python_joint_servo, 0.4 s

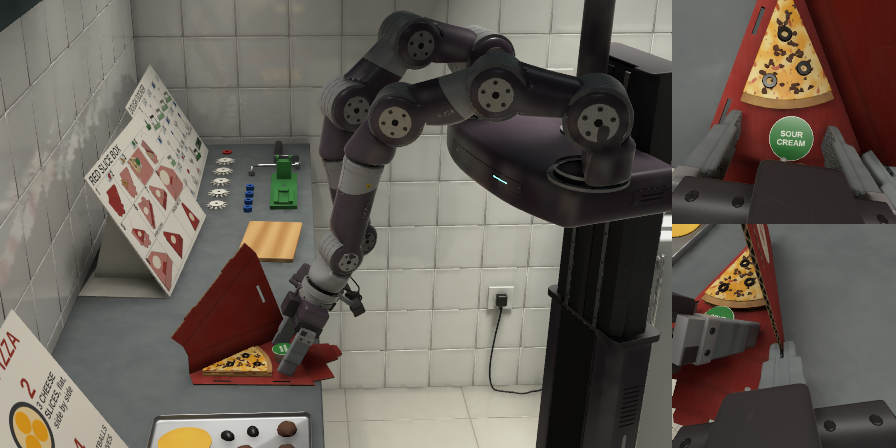R joints -1 73 46 72 -16 -63 -4, 480 -125 922, 74 26 -61, 33 -94 0, 2. L joints -30 78 19 70 34 -16 -16, 511 -34 920, 46 -8 -88, -19 -98 0, 85. Torso joints 972. Base. Camera 918 1355 1824, -31 -86 -41, -94 34 0
right.servo_j([-0.024, 1.281, 0.805, 1.258, -0.274, -1.103, -0.070])
right.gripper.move(0.002)
left.servo_j([-0.529, 1.357, 0.338, 1.222, 0.601, -0.284, -0.281])
left.gripper.move(0.085)
torso.move(0.972)
base.move(0.000, 0.000, 0.000)

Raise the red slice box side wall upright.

right.servo_j([-0.027, 1.276, 0.807, 1.262, -0.274, -1.102, -0.073])
right.gripper.move(0.000)
left.servo_j([-0.541, 1.223, 0.349, 1.384, 0.634, -0.345, -0.421])
left.gripper.move(0.083)
